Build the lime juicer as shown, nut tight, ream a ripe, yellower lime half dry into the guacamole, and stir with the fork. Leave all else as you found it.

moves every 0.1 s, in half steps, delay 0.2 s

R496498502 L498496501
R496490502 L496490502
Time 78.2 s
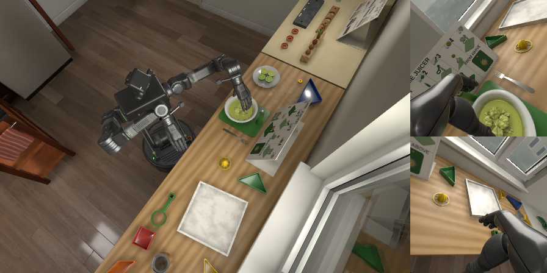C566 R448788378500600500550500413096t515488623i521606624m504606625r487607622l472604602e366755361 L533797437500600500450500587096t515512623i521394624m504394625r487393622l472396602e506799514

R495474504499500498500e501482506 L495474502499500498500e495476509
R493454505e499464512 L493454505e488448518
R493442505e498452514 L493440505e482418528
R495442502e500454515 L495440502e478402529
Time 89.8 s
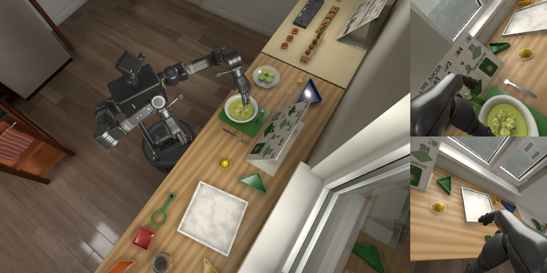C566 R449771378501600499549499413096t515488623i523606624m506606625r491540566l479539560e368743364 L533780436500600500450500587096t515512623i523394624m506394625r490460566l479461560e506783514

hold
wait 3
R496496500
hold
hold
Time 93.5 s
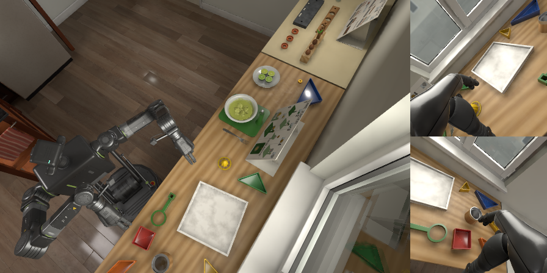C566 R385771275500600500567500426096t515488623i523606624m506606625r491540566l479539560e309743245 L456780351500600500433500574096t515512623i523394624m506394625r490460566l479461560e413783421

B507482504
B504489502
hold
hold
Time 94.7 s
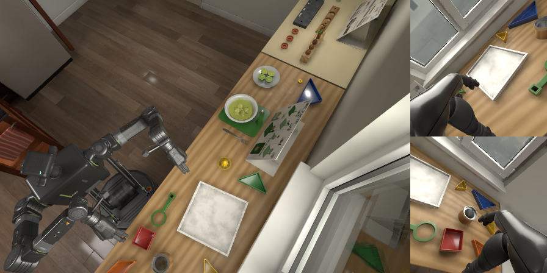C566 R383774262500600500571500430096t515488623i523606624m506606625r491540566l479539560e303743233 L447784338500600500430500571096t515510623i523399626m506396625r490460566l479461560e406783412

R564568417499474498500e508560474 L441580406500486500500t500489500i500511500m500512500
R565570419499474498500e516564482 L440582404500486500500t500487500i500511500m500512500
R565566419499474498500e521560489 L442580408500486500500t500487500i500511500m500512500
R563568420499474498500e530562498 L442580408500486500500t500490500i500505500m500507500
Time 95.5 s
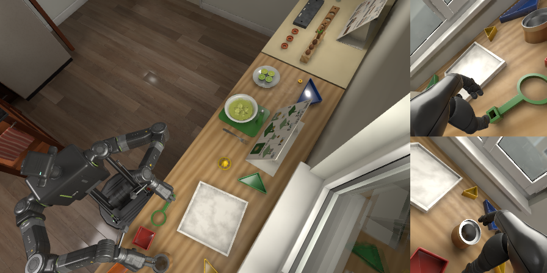C566 R409801231499600500591501458096t515488623i523606624m506606625r491540566l479539560e310766226 L426816302500600501417500556042t515481624i524425626m506424625r490460566l479461560e417796389

R531534462498486496500 L492506492t500499500i500499500
R515516480498492496500 Lt500501500
hold
hold
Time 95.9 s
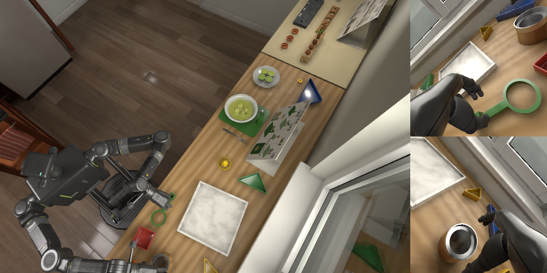C566 R419812219499600501596501472096t515488623i523606624m506606625r491540566l479539560e318774232 L422822295501600500415500553038t515480624i524428625m506426625r490460566l478461559e419800381

hold
R503516512 L492518492501498502500
R506536524500502500500 L490540487
R507548525 L489552485498498501500
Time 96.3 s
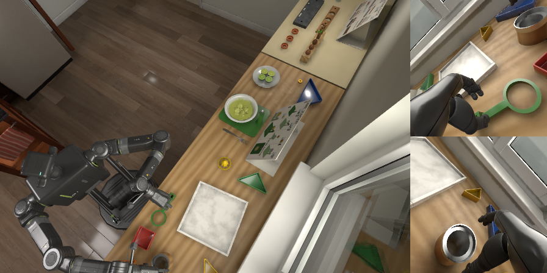C566 R420813218500600500596500473096t515488623i523606624m506606625r491540566l479539560e319775232 L422822296501600500415501553039t515480624i524427625m506426625r490460566l478461559e419800381

R503542516 L491548489498498501500
R499538507 L491542495
R497532503 L495538498
R497518499 L498536501
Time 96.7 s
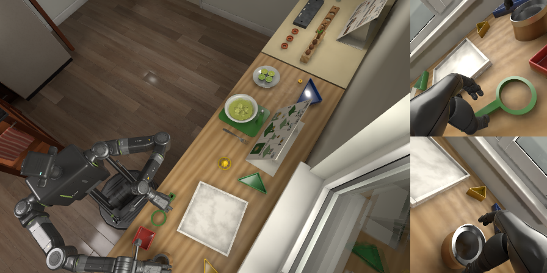C566 R421821222500600500596500472096t515488623i523606624m506606625r491540566l479539560e319779233 L420831293500600500414500552039t515480624i524427625m506426625r490460566l478461559e418804380

L498532501
L498518501
R496498502 L497504499
hold
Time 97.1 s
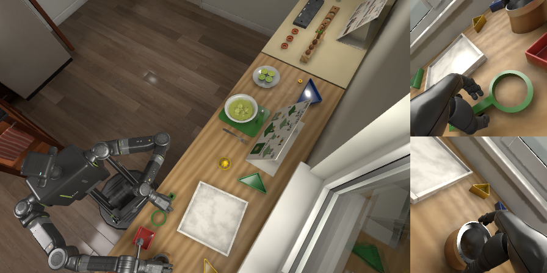C566 R421826222500600500596500472096t515488623i523606624m506606625r491540566l479539560e319782233 L420839293499600500414499552039t515480624i524427625m506426625r490460566l478461559e417807381

Rt500503501i500494501m500497500 L496498500t500498500i500503500m500503500
Rt500508501i500492501m500492500 Lt500496500i500505500m500505500
Rt500510501i500493501m500490500 Lt500496500i500505500m500505500
Rt500505500i501496500m500495500 Lt500496500i500505500m501505500
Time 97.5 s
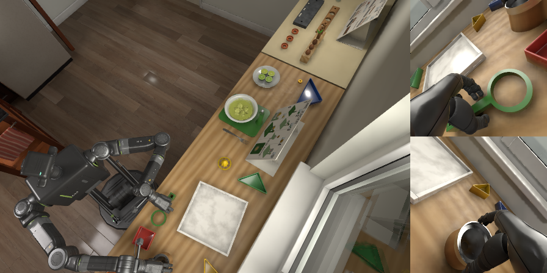C566 R421826222500600500596500472096t515489624i523601625m506604625r491540566l479539560e319782232 L420840293499600500414499552036t515479624i524428625m506428625r490460566l478461559e417807381

Ri500499500m501500500 Lt500497500i500505500m501505500
Rt500509502i500495501m500497500r500500499l500501498 Lt500497500i500505500m500505500
Rt500517503i499492502m500493501r500500497l500500497 Lt500497500i500505500m500505500
Rt501520502i499490501m500491500l501500497 Lt500496500i500505500m500505500
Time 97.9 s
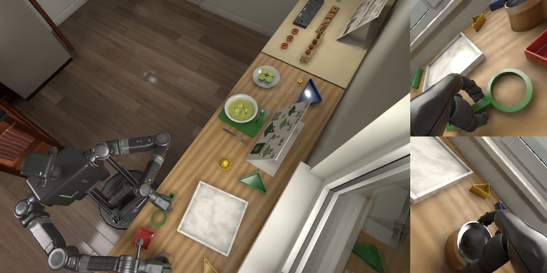C566 R421826222500600500596500472088t515495624i524598625m506598625r491540566l479539560e319782232 L420840293499600500414499552025t515475624i524435625m507434625r490460566l478461559e417807381

Rt501520502i499489501m500491500r499500497l501500497 Li500501500m500501500
Rm500490500r499500497 Lt500496501i500499500m500499500
Rr500500497l500500498 Lt500497499i499504499m500503499
Rr500500497l500500498 Lt501489497i499508498m499507498r500500498l501499498
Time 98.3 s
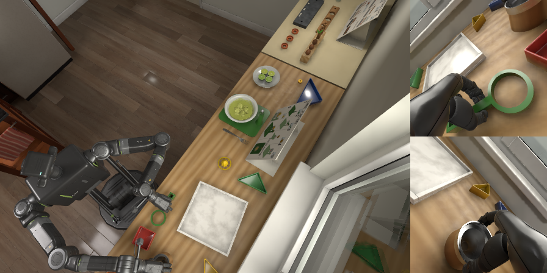C566 R421826222500600500596500472085t515497625i524597625m506597625r490540563l479539556e319782232 L420840293499600500414499552019t515472624i524438626m507438626r490460566l478461559e417807381

Lt501483494i498511497m499510496r500500497
Rt500520502r500501497l500501498 Lt502481494m499509496r500500497l501500497
Lt502480494i498511497m500510496r500500497l500500498
Lr500500497l500500498
Rr500501498l500501499 Lr500500497l500500498
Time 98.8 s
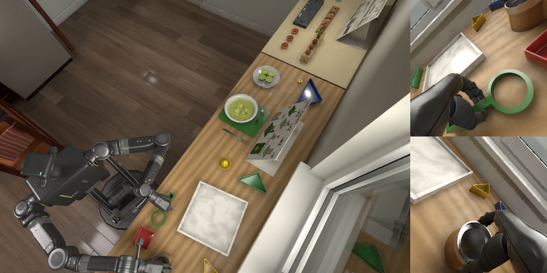C566 R421826222500600500596500472085t515497625i524597625m506597626r490540559l479540553e319782233 L420840293499600500414499552015t515470624i523440626m506440625r490460563l479460557e417807381

Lr500500497l500499498
hold
Rr499501499l500501499 Lr500499497l500499498
R496484500 L498484501
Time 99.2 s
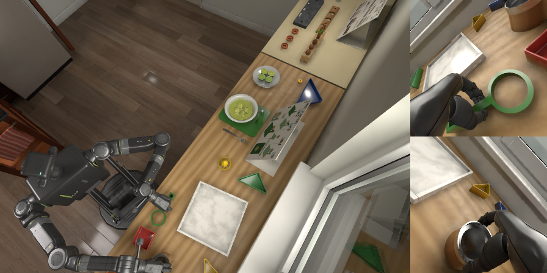C566 R421826222500600500596500472085t515497625i524597625m506597626r490542556l478541552e319782233 L420840293499600500414500552015t515470624i523440626m507440625r491460559l479460554e417807381

R496458500 L498460501
R497430499 L497430499r499499499l500499499
R496410502e510450518 L496408500e513466481
R491396500500496500500e505442517 L493394494500512500500e515458478
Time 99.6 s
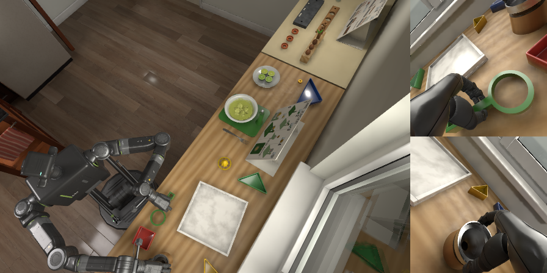C566 R421821222500600500596500472085t515497625i524597625m506597626r490542556l478542551e319781233 L420836293499600500414499551015t515470624i524440626m507440625r491459557l478459552e417807381

R478386494500492500500 L489384490500528500500r500498499l500500499
R459386485500484500500 L483376481500544500500
R437388475500476500500 L479370477500552500500
R421396469500468500500 L478368475500556500500
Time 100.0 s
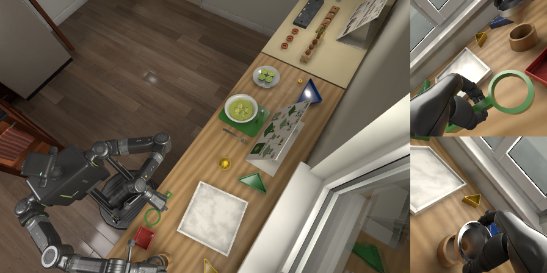C566 R419801221500600500597500476085t515497625i524597625m506597626r490542556l478542551e320770235 L419815292499600500421500562015t515470624i524440626m507440625r490458556l478458551e420799377

R409404466500464500500 L478368475499558498500
R401420463500462500500 L479370477499558498500e505442452
R390436459502460499500 L479370477500558500500e502426455
R382458456503460501500e425496450 L476372476500558500500e497420449
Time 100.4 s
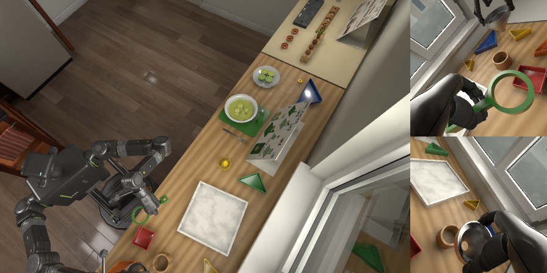C566 R404781215500600499600500498085t515497625i524597625m506597626r490542556l478542551e310762228 L415789286500600500451500587015t515470624i524440626m507440625r490457556l478458551e422790368

R374480453501462502500 L475374472500560500500e491418445
R372494453501462502500 L464388457498560501500e485426430
R372506452501464502500 L449416439500562500500e478438416
R374512453501464502500 L432458421499564498500e476456416
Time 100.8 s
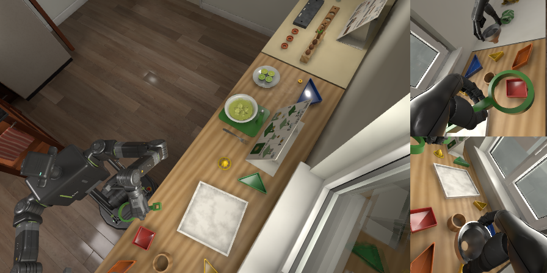C566 R381774206501600499597500524085t515497625i524597625m506597626r490542556l478542551e294761218 L411764281500600500490500599015t515470624i524440626m507440625r490457556l478458551e421774358

R379518453501464502500 L426500410499564498500e476478421
R395520461503468501500t501520502i498489502r500501500 L430542415498562501500
R420518472503476501500 L440576428498560501500
R452510484501486502500 L453594442498556501500
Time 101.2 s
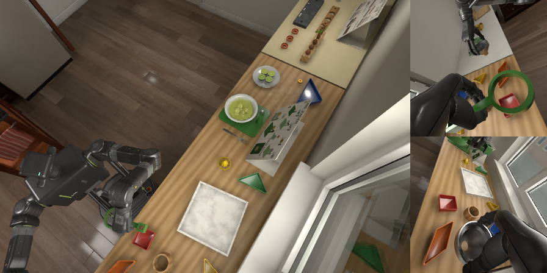C566 R357776197501600499588500547085t515497625i524597625m506597626r490543556l478542551e278766210 L398758265500600501534499594015t515470624i524440626m507440625r490457556l478458551e417765342

L461594456498552501500
R495498504 L470578467500544500500
R500498504 L477554477500530500500
L485530487500518500500
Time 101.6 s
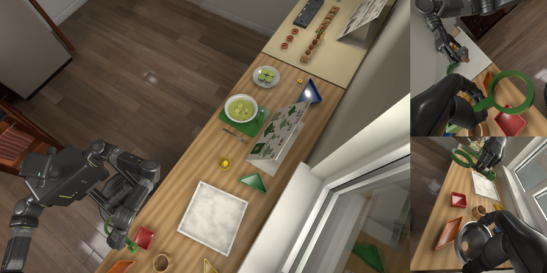C566 R348778193500600500584500555085t515497625i523597626m506597626r490543556l478542551e271769208 L388777253500600500567500575015t515470624i524440626m507440625r490457556l478458551e414775330

L492512497
hold
hold
hold
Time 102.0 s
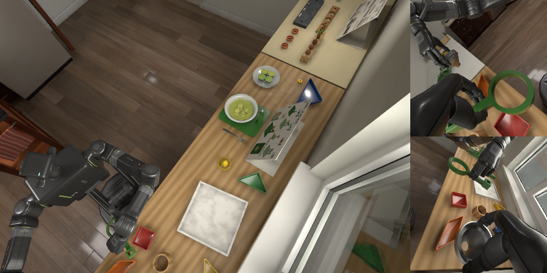C566 R348778193500600500584500555085t515497625i523597626m506597626r490543556l478542551e271769208 L386783250500600501575500566015t515470624i524440626m507440625r490457556l478458551e412780325

hold
hold
R500496504 L502496504
R501496506 L502496505
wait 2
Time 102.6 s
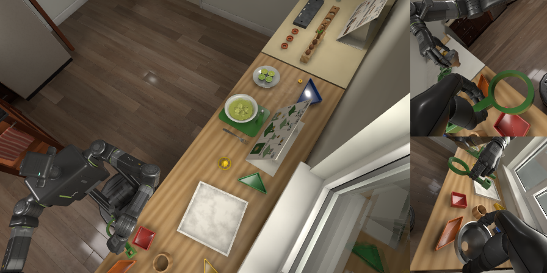C566 R348778193500600500584500554085t515497625i523597626m506597626r490543556l478542551e272769208 L386783250500600500575500567015t515470624i524440626m507440625r490457556l478458551e412780325

hold
Rt500519501i499488501m501491500
B500502500
B500507501
B500513502
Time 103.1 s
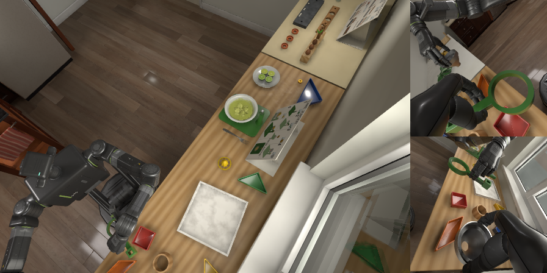C566 R348778194500600500584500555085t515497625i523597626m506597626r490543556l478542551e272769208 L386783251500600500575500567015t515470624i524440626m507440625r490457556l478458551e413780326

L503498507498500501500t501481494i499511496 B500519502
B501524503
B501529503
B501534504
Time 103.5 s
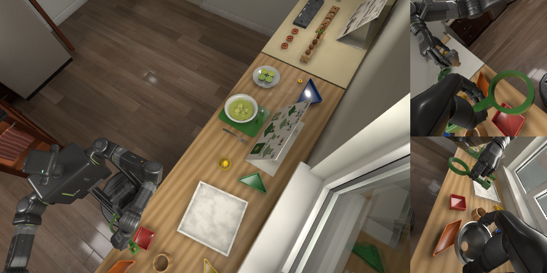C566 R353778198500600500584500555085t515497625i523597626m506597626r490543556l478542551e276769211 L391783255500600500574500567015t515470624i524441626m507440625r490457556l478458551e416780330

B501539505
B501544506
B501548506
B501552506
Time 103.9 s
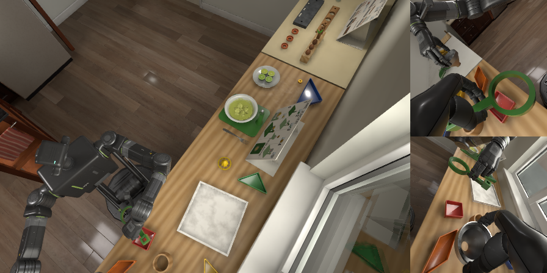C566 R366778208500600500583500556085t515497625i523597625m506597626r490543556l478542551e287769220 L403783266500600500573500568015t515470624i525441626m507440626r490457556l478458551e427780340

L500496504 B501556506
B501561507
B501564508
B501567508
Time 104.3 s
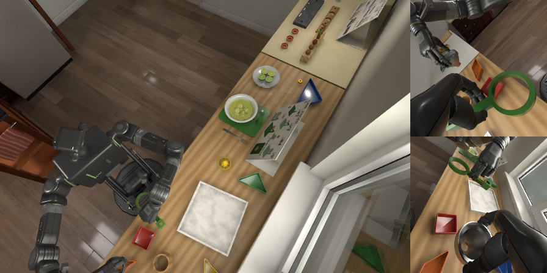C566 R385778225500600500582500557085t515497625i523597626m506597626r490543556l478542551e305769234 L421783283500600500572500569015t515470624i525441626m507440626r490457556l478458551e442780357

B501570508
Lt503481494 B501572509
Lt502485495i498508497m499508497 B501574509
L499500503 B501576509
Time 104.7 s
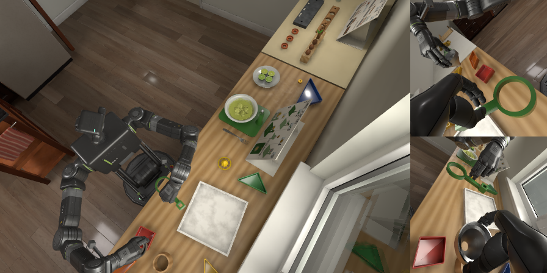C566 R408778246500600500581500559085t515497625i523597625m506597626r490543556l478542551e328769253 L442783305500600500570500571000t516458621i523448623m506447623r490457556l478458551e462780379

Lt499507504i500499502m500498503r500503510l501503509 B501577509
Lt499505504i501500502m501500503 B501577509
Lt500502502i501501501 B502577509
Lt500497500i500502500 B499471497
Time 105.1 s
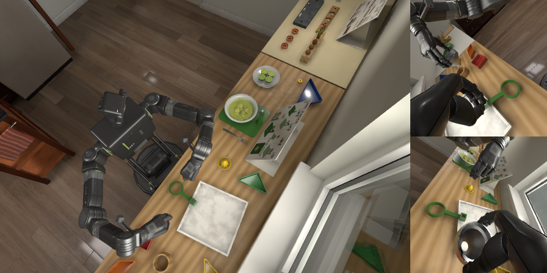C566 R433778270500600500579500561085t515497625i523597625m506597626r490543556l478542551e353769275 L466783330500600500569500573000t515459623i523447625m506448624r490459561l479461556e483780404

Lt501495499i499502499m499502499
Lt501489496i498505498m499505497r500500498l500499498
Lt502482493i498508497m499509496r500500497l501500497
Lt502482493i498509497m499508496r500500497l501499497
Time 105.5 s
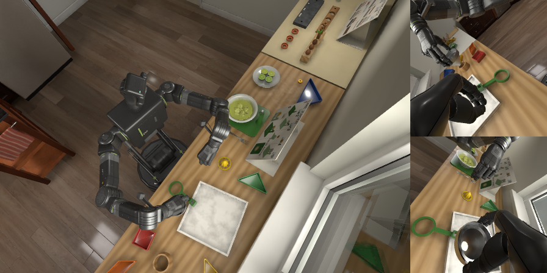C566 R447774284497600495577505563085t515497625i523597625m506597626r490543556l478542551e358770282 L479783343495600496567506574000t515459624i523449625m506449625r490460566l479461559e489780410

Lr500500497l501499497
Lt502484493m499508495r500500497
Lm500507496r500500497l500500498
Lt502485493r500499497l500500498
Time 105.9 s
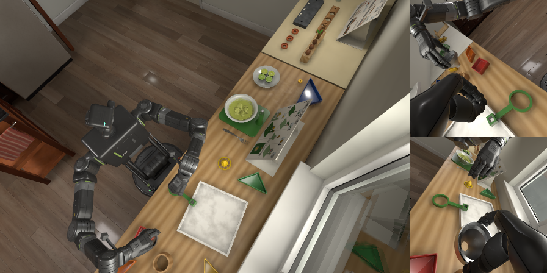C566 R416780253503600504582495557085t515497625i523597625m506597626r490543556l478542551e347770273 L451782312503600503572496569000t515456623i524450625m505451624r490460561l479460555e482780398

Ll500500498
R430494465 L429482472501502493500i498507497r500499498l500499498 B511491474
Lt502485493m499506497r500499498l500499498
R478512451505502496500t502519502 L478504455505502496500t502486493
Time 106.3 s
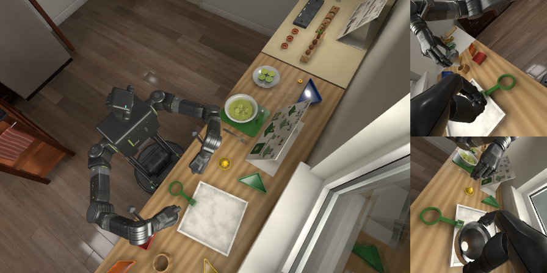C566 R437777275498600498578503562085t515497625i523597625m506597626r490543556l478542551e356769277 L470784334497600498568503573000t515456623i524450625m506451624r490459558l479460553e486781409

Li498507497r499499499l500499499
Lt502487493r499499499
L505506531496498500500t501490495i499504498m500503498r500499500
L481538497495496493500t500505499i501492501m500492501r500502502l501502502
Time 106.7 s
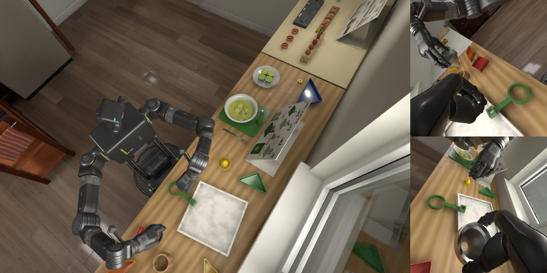C566 R424779257500600501583499556085t515497625i523597625m506597626r490543556l478542551e347769272 L460784315500600501573499568000t515455622i524450625m504452624r490458556l478458551e485781393

L473576468494492492500t499521502i502480502m501478503r500502507l500501504
L476598460493490490500t499526502i502480501m501475502r500502508l500502505
L484606468492488491500i501483500m501483501r500500506
L485606476491488489500i498492499r500499503l500500502
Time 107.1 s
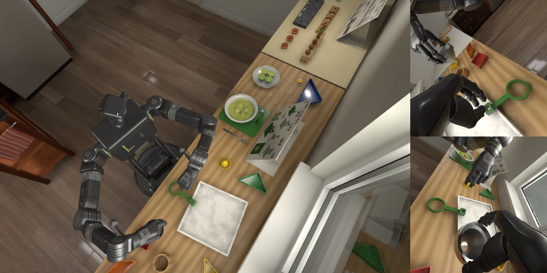C566 R424778260500600500583500557085t516497625i523597625m506597626r490543556l478542551e347769272 L459794315504600497570500571015t514467623i526437627m504437626r490460561l478460554e486786395

L486594482490488491500t501503501m501499500r500500502l501500502
L485574487492492492500t501500501
L489546490495494493500l500500502e499520507
Rt500519502 L493520494497498497500l500500502
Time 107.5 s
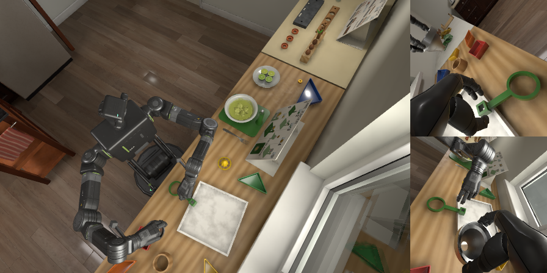C566 R424778260500600500582500557085t516497625i523597625m506597626r490543556l478542551e347769271 L456812310511599492565499576040t514481624i525426626m505426626r490460565l478460557e486798397

Lt500499500i499501500m501501499
hold
hold
hold
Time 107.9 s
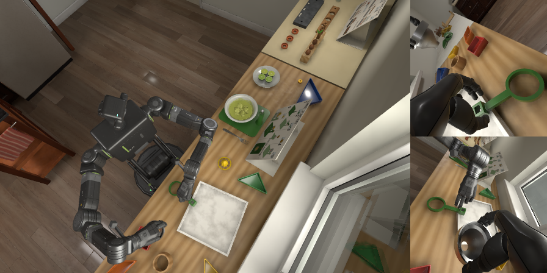C566 R424778260500600500583500556085t515496625i523597625m506597626r490543556l478542551e347769271 L455819308513599490563499578039t515480624i524426626m506427625r490460566l479461560e486801398

L485514505502498499500
L467532506505498496500
R499498503 L457544506505498496500
L461546506505498496500
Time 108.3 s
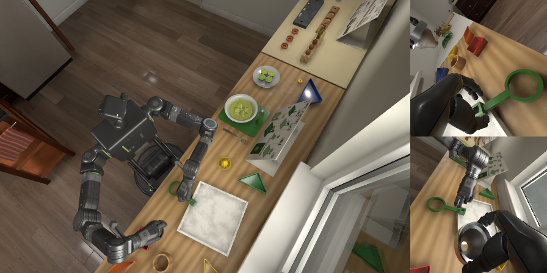C566 R424778260500600500583500557085t515496625i523597625m506597626r490543556l478542551e347769271 L453820308514599491563498578038t515480624i523427626m507427625r490460566l479461560e486801398

L478544505
L493542503502498499500
L503538501
L505534502
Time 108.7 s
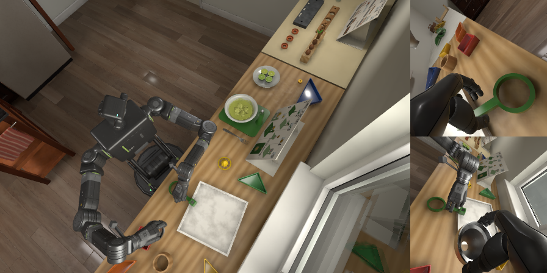C566 R424778260500600500583500557085t515496625i523597625m506597626r490543556l478542551e347769271 L447830309516598494562495579038t515480624i523427626m507427625r490460566l479461560e484805397

L505520502
Rt499519501
hold
Lt500498500i500503500m500503500
